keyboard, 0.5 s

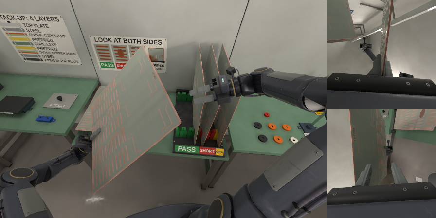R 118 406 439, -91 40 9, 41 90 16, 46. L -297 618 431, 70 -68 22, -65 -73 -20, 2. Base. Head -14 47. Camera 925, 0 73 68, 100 0 0

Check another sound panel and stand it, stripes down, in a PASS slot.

R> a68 r68 w46 i6 e5 l10 L> x1
